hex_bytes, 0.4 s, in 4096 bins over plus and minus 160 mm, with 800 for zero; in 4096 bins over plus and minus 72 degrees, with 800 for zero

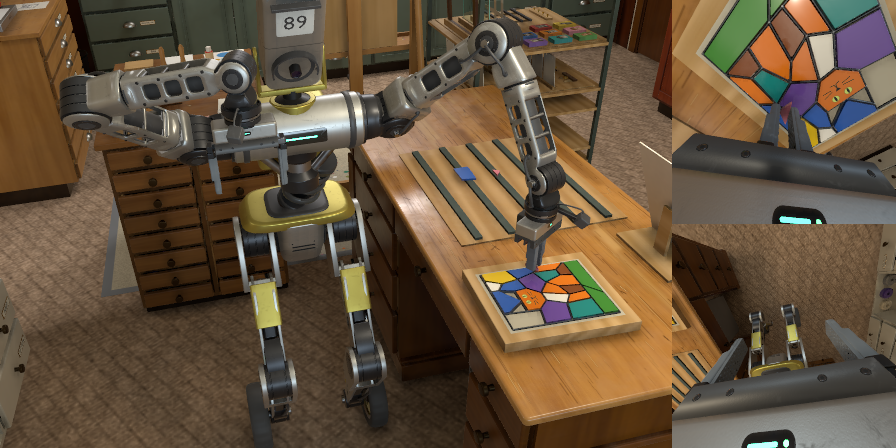R -185 579 1064, 0 100 0, -98 0 -22, 110. L 390 861 1162, 1 100 1, -71 1 -71, 13. Base. Camera 931, -3 54 84, 100 5 0

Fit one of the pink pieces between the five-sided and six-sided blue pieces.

8008008008008008000007FEB6D8997F88027A7E8F800800800
